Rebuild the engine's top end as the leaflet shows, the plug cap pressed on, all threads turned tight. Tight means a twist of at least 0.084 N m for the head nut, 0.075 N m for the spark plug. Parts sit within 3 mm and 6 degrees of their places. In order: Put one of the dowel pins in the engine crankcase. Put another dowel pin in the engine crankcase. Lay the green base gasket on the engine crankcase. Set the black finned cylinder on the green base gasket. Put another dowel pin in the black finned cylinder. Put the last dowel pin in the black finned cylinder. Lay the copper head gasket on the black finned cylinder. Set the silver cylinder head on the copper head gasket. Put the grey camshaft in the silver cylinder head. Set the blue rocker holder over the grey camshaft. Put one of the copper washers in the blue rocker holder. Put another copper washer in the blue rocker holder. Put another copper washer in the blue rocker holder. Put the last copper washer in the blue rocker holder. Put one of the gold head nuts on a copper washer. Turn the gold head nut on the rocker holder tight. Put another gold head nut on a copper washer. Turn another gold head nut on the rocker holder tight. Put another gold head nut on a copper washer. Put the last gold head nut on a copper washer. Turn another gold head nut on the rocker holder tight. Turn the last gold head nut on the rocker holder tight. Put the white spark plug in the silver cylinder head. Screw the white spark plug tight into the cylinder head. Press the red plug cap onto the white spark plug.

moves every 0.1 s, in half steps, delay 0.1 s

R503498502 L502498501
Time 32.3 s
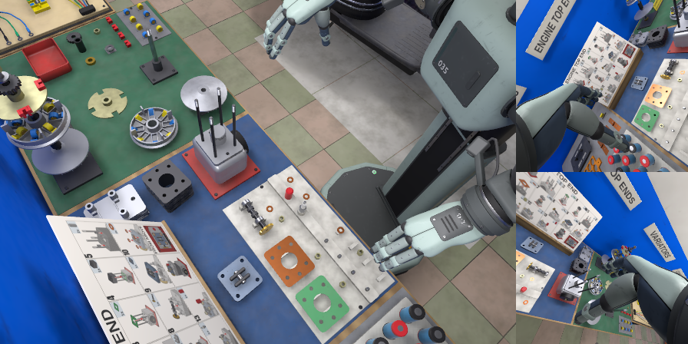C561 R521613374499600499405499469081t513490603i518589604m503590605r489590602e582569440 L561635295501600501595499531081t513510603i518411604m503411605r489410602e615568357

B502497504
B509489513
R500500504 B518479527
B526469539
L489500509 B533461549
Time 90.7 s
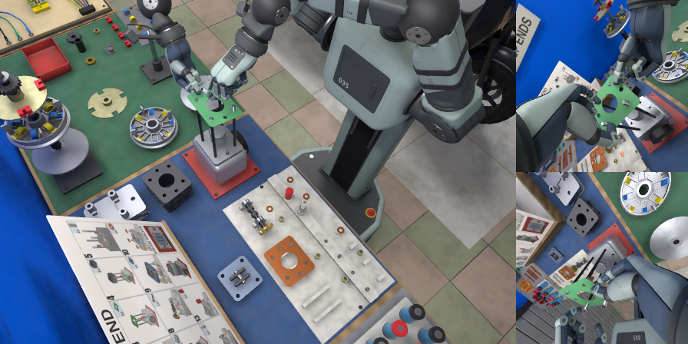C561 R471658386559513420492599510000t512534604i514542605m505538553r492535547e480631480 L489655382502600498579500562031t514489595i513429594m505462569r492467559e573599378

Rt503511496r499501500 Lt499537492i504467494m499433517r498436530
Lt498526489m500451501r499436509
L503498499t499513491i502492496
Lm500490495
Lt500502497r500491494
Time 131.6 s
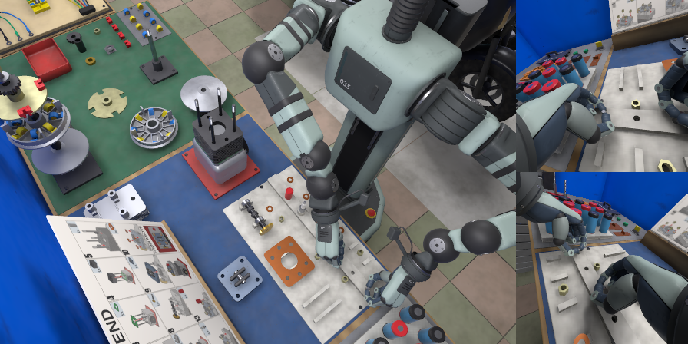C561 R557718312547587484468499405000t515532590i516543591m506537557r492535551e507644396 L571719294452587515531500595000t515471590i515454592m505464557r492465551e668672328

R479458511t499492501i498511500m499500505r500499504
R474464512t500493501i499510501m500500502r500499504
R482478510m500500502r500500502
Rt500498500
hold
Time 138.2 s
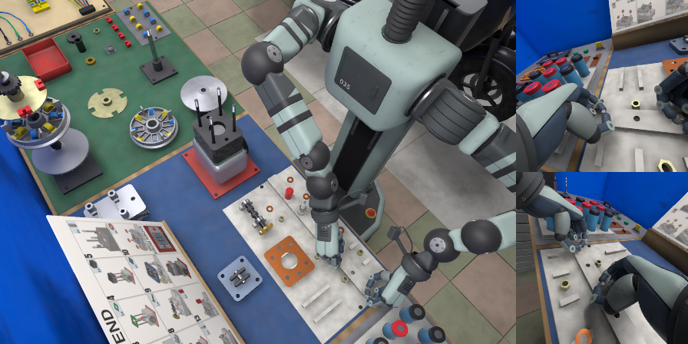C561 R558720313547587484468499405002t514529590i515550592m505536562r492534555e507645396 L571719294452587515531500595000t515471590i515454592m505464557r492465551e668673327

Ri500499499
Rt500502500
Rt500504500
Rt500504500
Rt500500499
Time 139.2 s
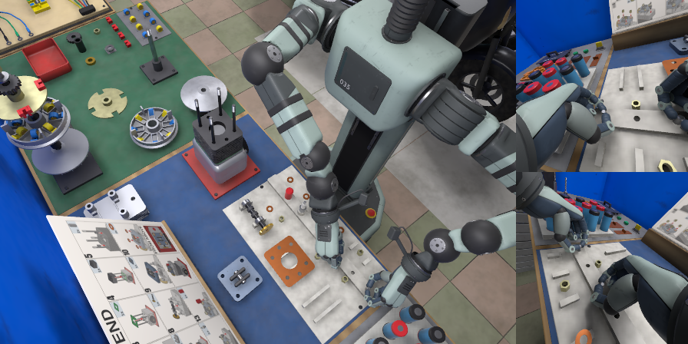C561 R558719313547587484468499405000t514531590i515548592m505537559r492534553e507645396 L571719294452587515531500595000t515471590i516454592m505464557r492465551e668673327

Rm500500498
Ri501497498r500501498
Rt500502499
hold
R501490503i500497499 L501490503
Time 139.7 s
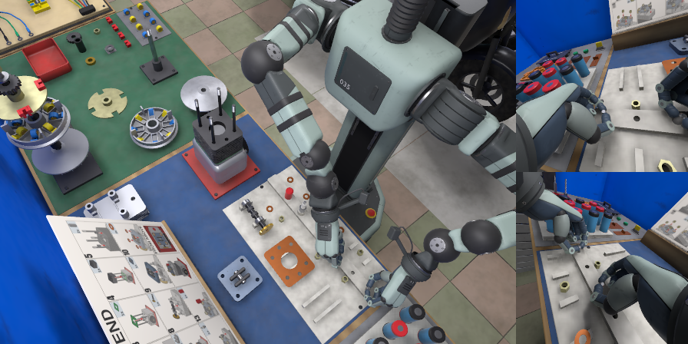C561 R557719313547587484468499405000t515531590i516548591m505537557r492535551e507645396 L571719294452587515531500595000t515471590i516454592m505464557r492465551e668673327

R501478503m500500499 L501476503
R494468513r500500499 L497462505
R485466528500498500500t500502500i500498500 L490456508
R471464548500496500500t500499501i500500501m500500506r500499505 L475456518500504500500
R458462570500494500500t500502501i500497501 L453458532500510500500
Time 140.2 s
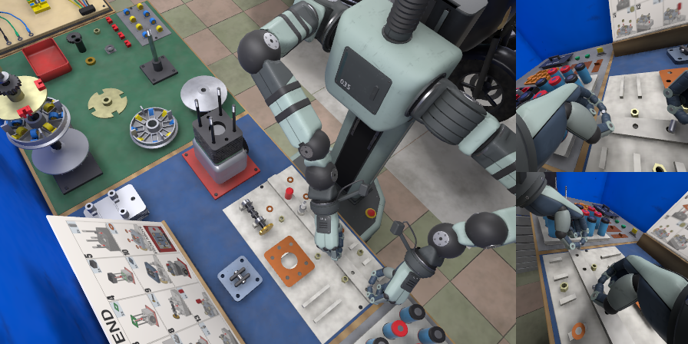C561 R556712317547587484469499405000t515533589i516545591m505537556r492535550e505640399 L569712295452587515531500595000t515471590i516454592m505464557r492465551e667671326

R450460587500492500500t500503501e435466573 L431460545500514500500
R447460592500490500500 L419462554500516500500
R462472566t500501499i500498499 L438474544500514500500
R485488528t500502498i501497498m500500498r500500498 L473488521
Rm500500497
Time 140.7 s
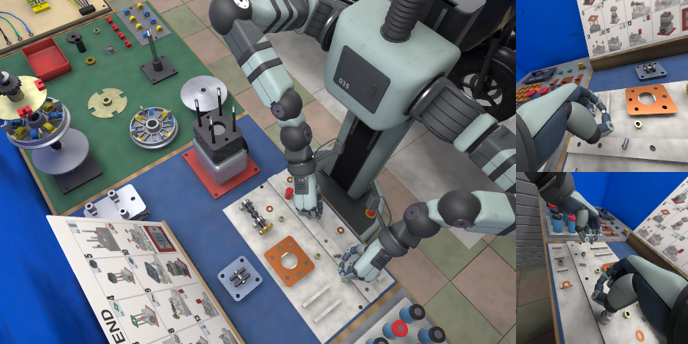C561 R544703336548587486475499403000t515534591i516544592m505536562r492534555e490631417 L553703306455587521542500591000t515471590i516454592m505464557r492465551e653657314

R505498499r500500497
Rm500500498
Rm500500498r500501498
hold
Rt500500502i499501504
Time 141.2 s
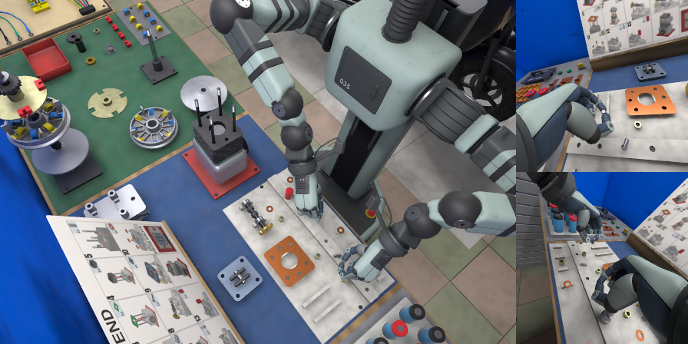C561 R544703336548587487475499403000t514534590i516543592m506537558r492534552e490631417 L553703305455586521542500591000t515471590i516454592m505464557r492465551e652656314

Rt500489510i497515512m500500501
Rt499472515i496533514m500500503r500499502
Rt497463511i498538507m500500504r500499503
Rt499468504i499530500m500500504r500499504
Rt499480498
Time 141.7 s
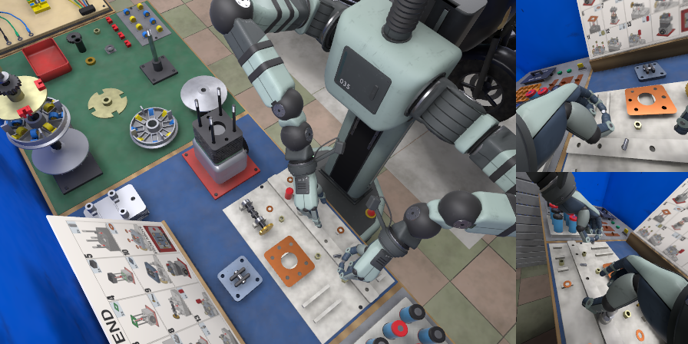C561 R544703335548587487475499403041t513504605i513579606m506536561r492534554e490631417 L553703305455586521542500591000t515471590i516454592m505464557r492465551e653657314

Rt500490498
hold
hold
Lt501497499i500502500
hold
Re488524500
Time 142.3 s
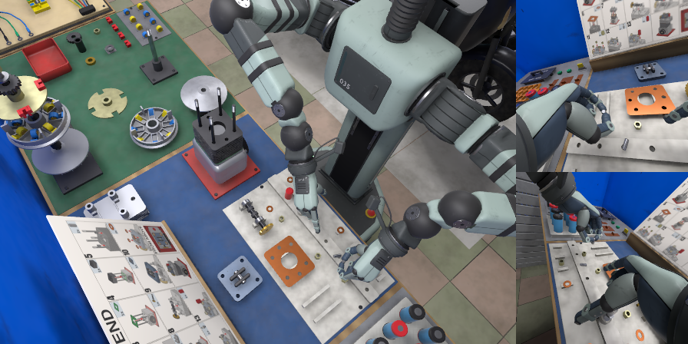C561 R544703335548587487475499403061t512489603i512589604m506536563r492534556e490631417 L553703305455587521542500591000t515471590i516454592m505464557r492465551e653657314

R502498504e476550502
Re471566501
Re477566500
Re482566499
R502498501e487564499
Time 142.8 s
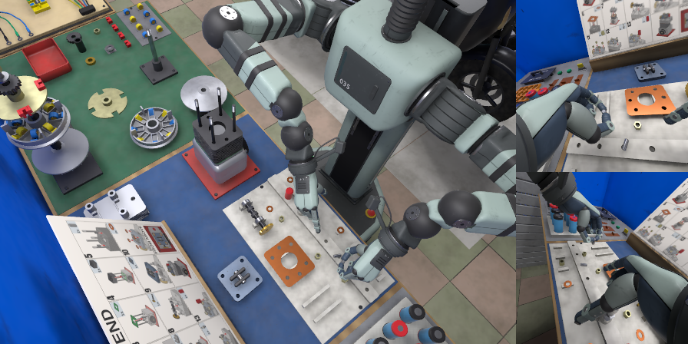C561 R544703336548587487475499403061t512489603i512589604m506536563r492534556e485643418 L553703305455587521542500591000t515471590i516454593m505464557r492465551e653657314

R506500494500496504500t500503501i500493502e498552487 L505494496
R512502479501488514500t500506501i500489501e520516467 L514486481
R522504467500480523500t500509501i500487501e534492455 L524476461
R528508458501476526500t500511501i500488500e545482448 L534470444
R529508457500476528500t500511500i500490500 L535468442
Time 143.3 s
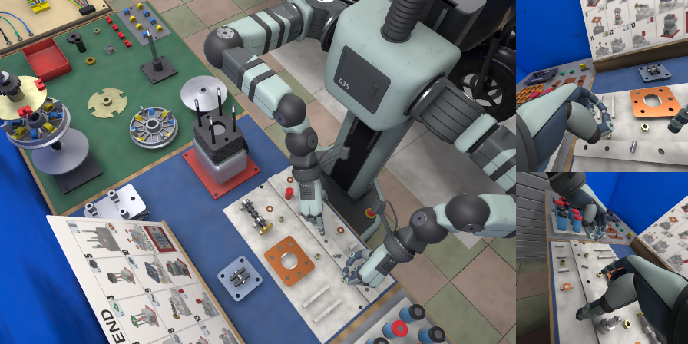C561 R546704331541591491483498401049t513495604i512578605m506536563r492534556e487651412 L556701300455587521542500591000t515471590i516454593m505464557r492465551e656659316

R526506457500476528500t500511500i500489500 L527474451
R526506457500476528500t500510500i500489500 L518480471
R526508457500476528500t500510500i500489500e564492452 L507490488
R527506460500476528500t500509500i500495500e567496454
R524506463500478523500t500509500i500495500
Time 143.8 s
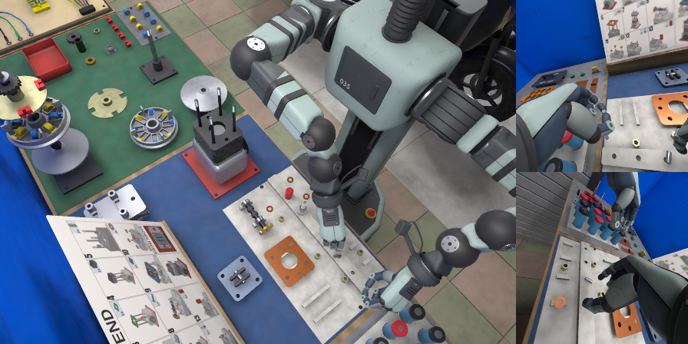C561 R553707319517599498507497400025t512511605i512561605m506536563r492534556e503646398 L562695289454586521542500591000t515471590i516454593m505464557r492465551e659661318

R518504474500482519500i500499500
R509502489t501503499i501493499m500500499r500500499
Rt500501500i500498500r500501500 L500496504
R498498503t500503500r500501500
Rt500503500i500498500r499500500
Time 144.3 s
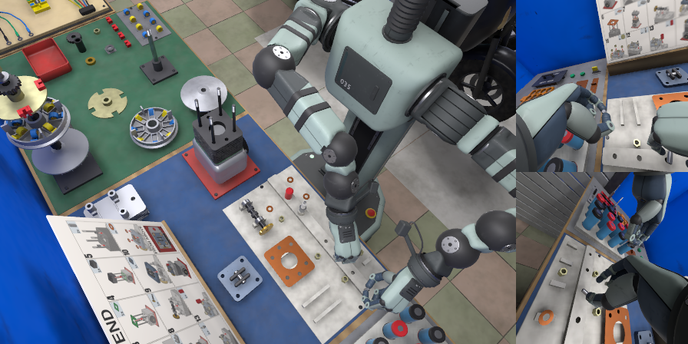C561 R557708313504600500520500402013t513520604i513554605m506536562r492534555e513645393 L562695289455586521542500591000t515471590i516454593m505464557r492465551e659661318

R501504503t500502500i500501500m500500501r500499500
R501520503499500502500t500502500i500501500
R501530505
R501528505
R500524504 Lt500498499i500503498
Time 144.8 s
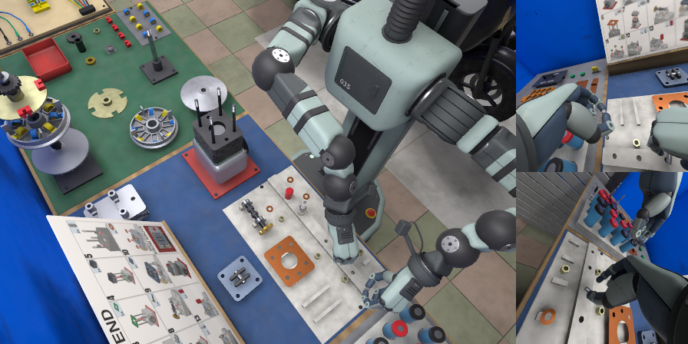C561 R557712313503600500520499402011t513523605i513556605m506536563r492533555e513646392 L562695289455586521542500591000t515471590i516454593m505464557r492465551e659661318

R501520503
R501514503
hold
hold
Rt500501500i500499500
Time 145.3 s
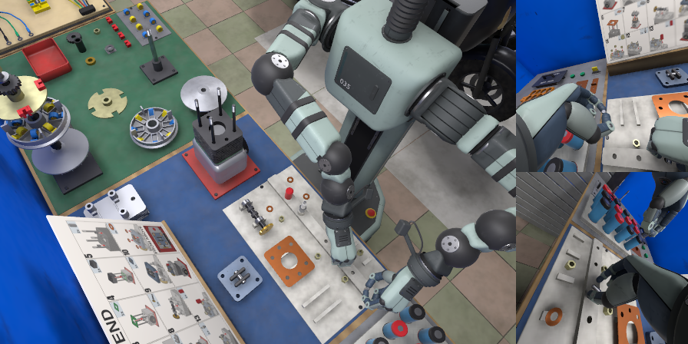C561 R556716313503600500519499402010t513523605i513556605m506536563r492533555e513649392 L562695289455587521542500591000t515471590i516454592m505464557r492465551e659661318

Rt499505500i500495500
hold
Rt500505500i501494500
R500502504t500505500i501494500
Rt500505500i501494500
Rt500505500i501493500
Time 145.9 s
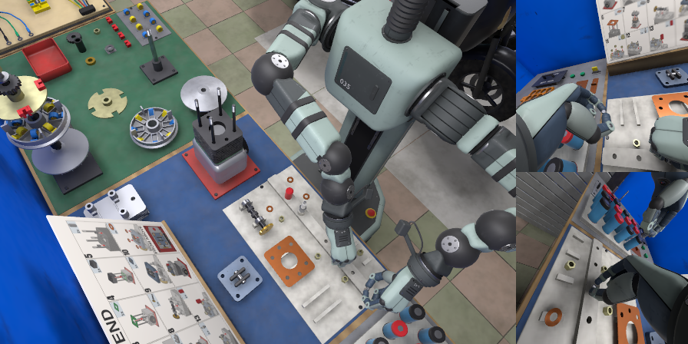C561 R556716313503600500519499402001t513530605i513550606m506536563r492533555e512649392 L562695289455586521542500591000t515471590i516454592m505464557r492465551e659661318

Rt500505500i501493499
Rt500502499i500495498
Rt501506497i501491496m500500498r500501499
Rt501508497m500500497r500500497
R500496504i502491497
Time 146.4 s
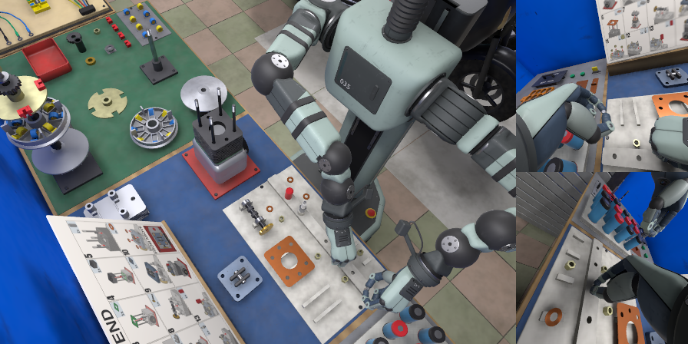C561 R556716313503600500519499402000t513532604i514546606m506536562r492534555e512649392 L562695289455586521542500591000t515471590i516454592m505464557r492465551e659661318

R500490504i501492498m500500497r500500498
R500484504m500500497r500500498
R501482503t500503499r500500498
R501486503i501496499m500500497r500500498
R501494503t501504499i501495498r500501498
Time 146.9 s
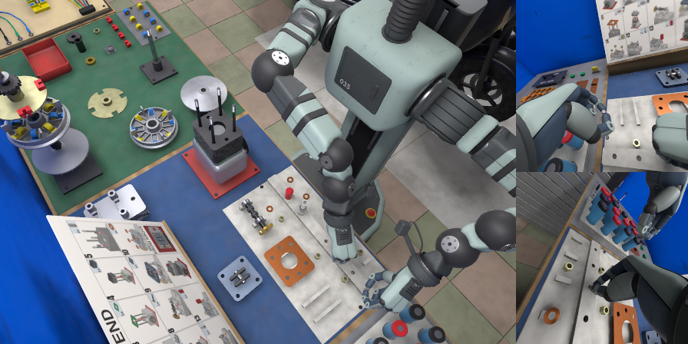C561 R556714313503600500519499402000t513535604i514543605m506537557r492534551e513647392 L562695289455587521542500591000t515471590i516454592m505464557r492465551e659661318

Rt501506498i501493497
Rt501507498i501492497m500501498r500501499
Rt501508497r500501499
Rt500503499i500499500
Rt500488503i499516503m500499502
Rt499471503i497532502m500499505r500499503
Rt501464501i499536500m500499506r500498505
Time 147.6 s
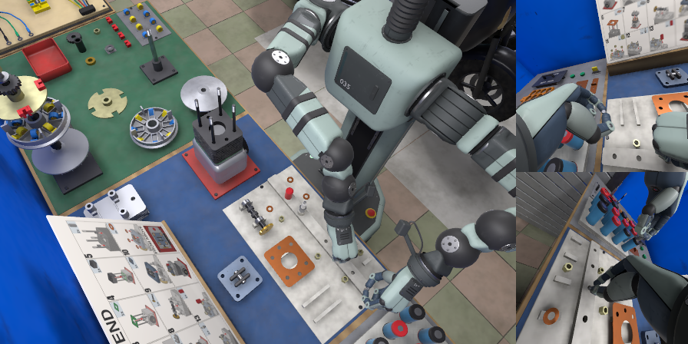C561 R556713313503600500519499402002t512530606i513551607m506537555r492535549e513647392 L562695289455586521542500591000t515471590i516454592m505464557r492465551e659661318

Rt501468497i500531496m500498504r500498506
Rt501478496m500500504r500500504
hold
hold
hold
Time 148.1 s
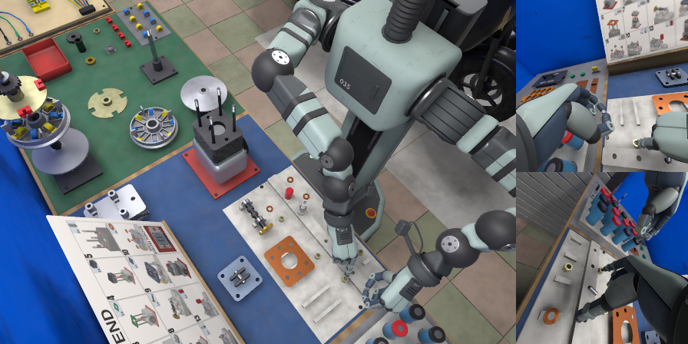C561 R556713313503600500520499402059t513491604i513588604m506536562r492534555e513647392 L562695289455586521542500591000t515471590i516454592m505464557r492465551e659661318

hold
Re499516497
R501498503e499528495
Rt500501500i500499500e498528496
R498498503495496511500t500505501i500495501
R501500503493492524500t500508501i500492500
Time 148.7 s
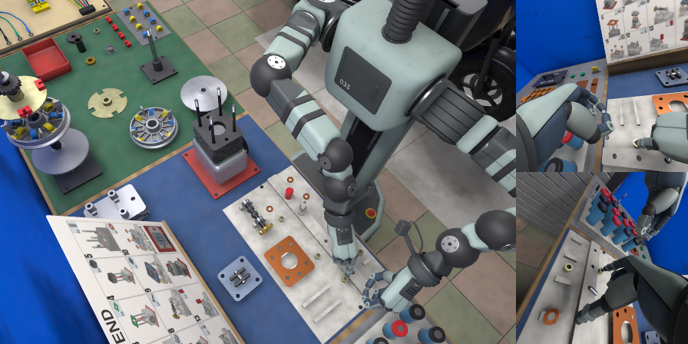C561 R557713313503600500520499402060t513490603i513588604m506536562r492534555e512651392 L562695289455587521542500591000t515471590i516454592m505464557r492465551e659662318

R505500503490488532500t500509498i500491496
R504500505489486533500t500510492i500490491
R501500503489488533500t500510488i500491488e527488490
R501500503488488535500t500510489i501491491
R502500504488486535500t500510493i501491495e517516491
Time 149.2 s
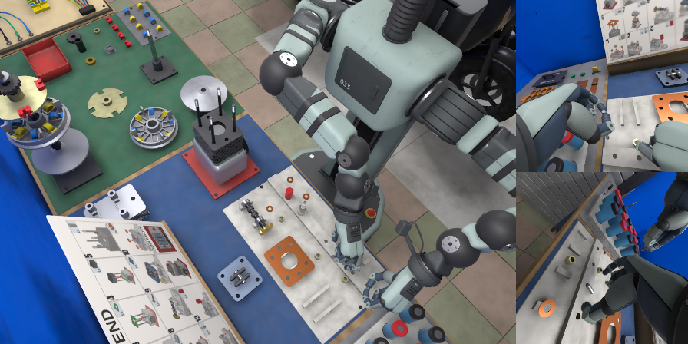C561 R556714313477597491530498405038t513504598i513572596m506536562r492534555e517647390 L562695289454586521542500591000t515471590i516454592m505464557r492465551e659661318

R502500504488486535500t501511497i501490499e503558490
R502502504489488530500t501509499i501490500e497582489
R501502503491490527500t501509500i500495500e498588492
R498500503494494517500i500497500e499562497
R500498504498498508500t499498499i500498499m500500499
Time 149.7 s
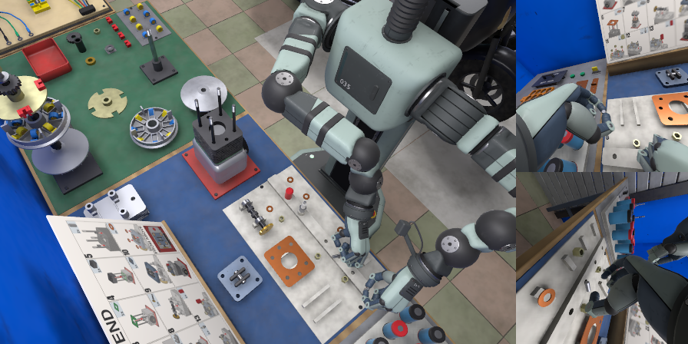C561 R556714312452584477541499409016t514519591i514559592m506536562r492534555e519661388 L562695289455586521542500591000t515471590i516454592m505464557r492465551e659661318

R501498503t499494500i500499500m499500500
Rt500497500i500498500
Rt501503500
hold
Rt500504500
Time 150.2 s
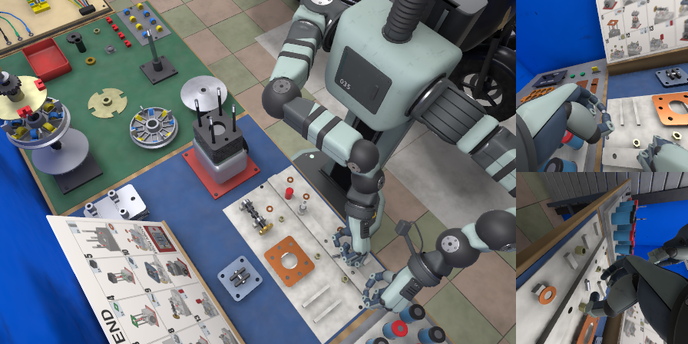C561 R555714312449582476542500409016t514518591i514556592m505536562r492534555e519664388 L562695289455586521542500591000t515471590i516454592m505464557r492465551e659661318

R499512502t500502499i501497499
R499526502t500500499i500499500
R499528502
R501522503t500501500
R501512503i500501500
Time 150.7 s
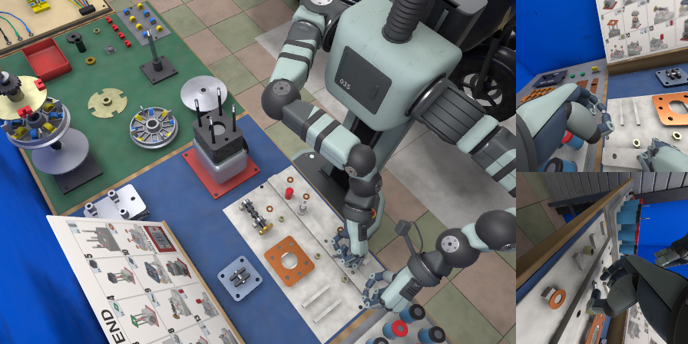C561 R555718312449583476542500409012t514522590i515555592m505536562r492534555e519666388 L562695289455586521542500591000t515471590i516454592m505464557r492465551e659661318

hold
hold
hold
Rt500503501i500497501
Rt500504501i500496501
hold
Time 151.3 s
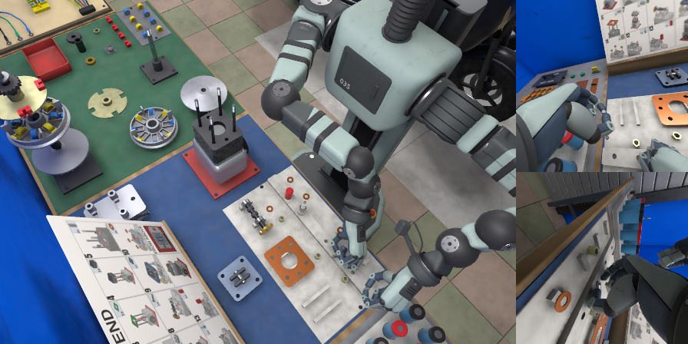C561 R555720312449583476542499409010t514523590i515555591m505536562r492534555e519666389 L562695289455587521542500591000t515471590i516454592m505464557r492465551e659661318

Rt501503500i501495500
Ri501495500
Rt501502500i501495500
Ri500495500
Rt500502500i500495500
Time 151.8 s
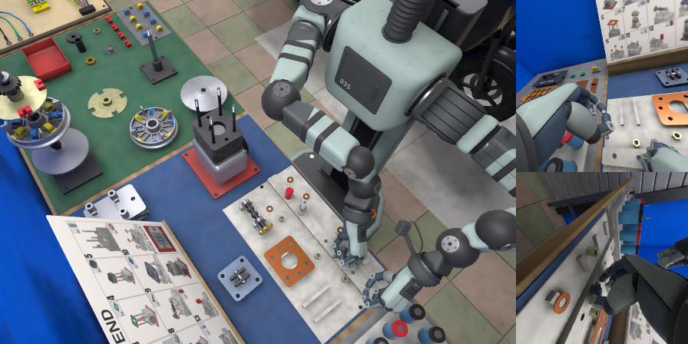C561 R555719312449583476542499409003t514528591i515550591m505536562r492534555e519666388 L562695289455586521542500591000t515471590i516454592m505464557r492465551e659661318

Rt500503500i500495500
Rt500504500
Rt501500500i500499500
Rt501502498i500498499m500500499r500500499
Rt501503498i500497498m501500497r500500497
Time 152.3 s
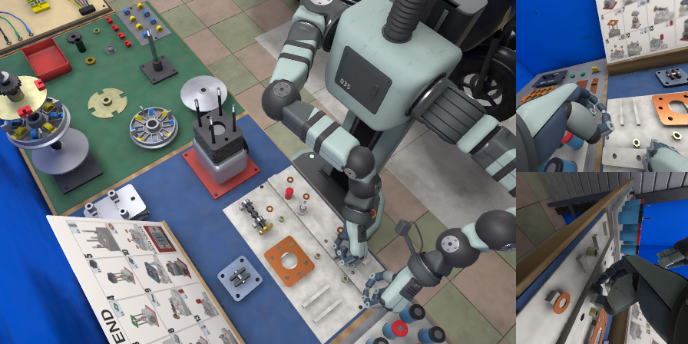C561 R556719312449583476542499409000t514530591i516547592m505536562r492534555e519666388 L562695289455586521542500591000t515471590i516454592m505464557r492465551e659661318

Ri501496498
R500500504i501496499m500500497
R500492504m500500497r500500498
R500484504r500500498
R501478503t501502499i500498499m500500498r500500498
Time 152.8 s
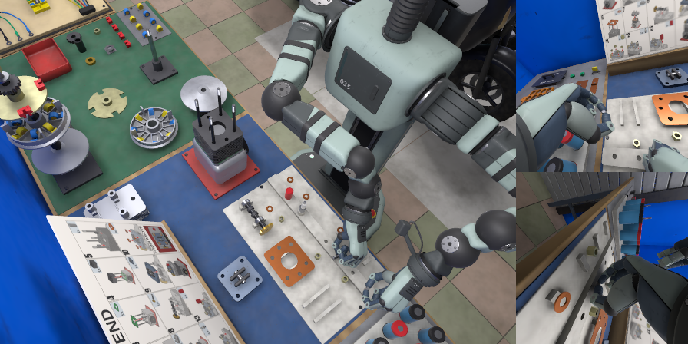C561 R555719312449583476542500409000t514530590i516546591m505536558r492534552e519666388 L562695289455587521542500591000t515471590i516454592m505464557r492465551e659661318

R501482503m500501499r500501498
Rr500501499
hold
Rm500500501r500500501
Rt500502500
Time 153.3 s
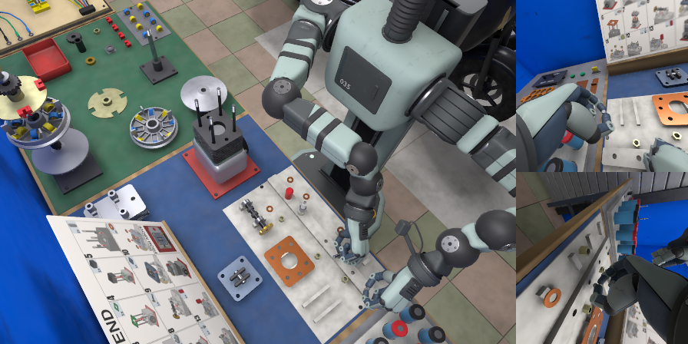C561 R555716312449583476542500409000t515531590i516545591m505537556r492535550e519664388 L562695289455586521542500591000t515471590i516454592m505464557r492465551e659661318

Rt500501500i500499500
Rt500502501i500499501m500500506r500499505
Rt500504501i500498501
hold
Rt499500500i500499500
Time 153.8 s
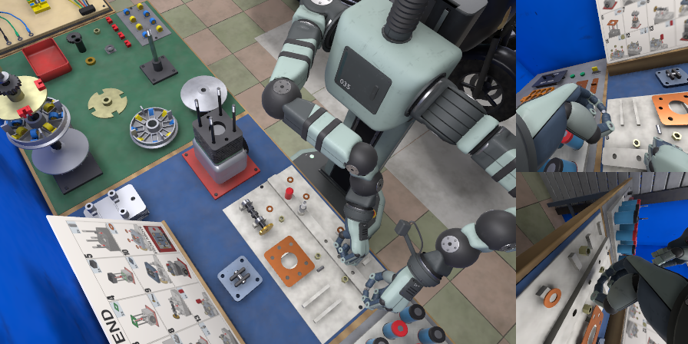C561 R555716312449583476542500409000t515533590i516544592m506536561r492534554e519664388 L562695289455586521542500591000t515471590i516454592m505464557r492465551e659661318

Rt500499499i500500499
Rt500495500i500505500
Rt500491501i499511500
Rt499489500i498512500
Rt500492500
Rt500496499
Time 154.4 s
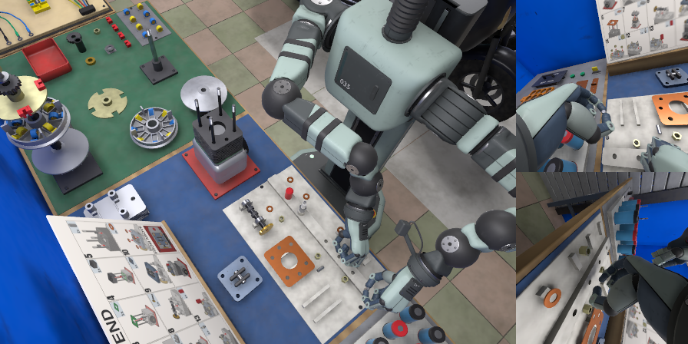C561 R555716312449583476542500409007t514526591i515553592m505537563r492534555e519664388 L562695289455586521542500591000t515471590i516454592m505464557r492465551e659661318

hold
hold
R493498503501494498500e487510506
R479498504503484495500e462504517
R467498504505476491500e443500524
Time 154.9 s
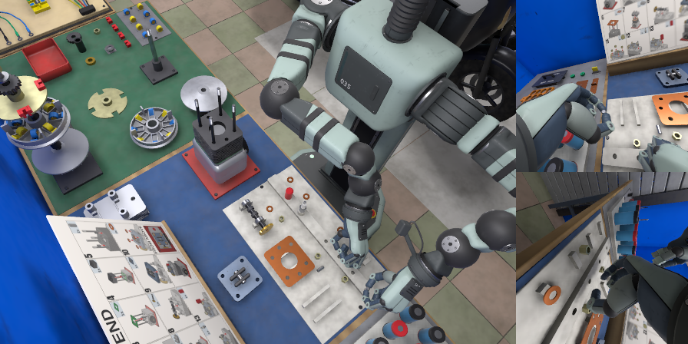C561 R555716312450583475545500411013t514522590i514557592m505537563r492534555e518665389 L562695289454586521542500591000t515471590i516454592m505464557r492465551e659661318

R460498504506472490500e440502529
R462500505506470490500
R463500503506472490500
R471502501505476491500
R480510502503484495500
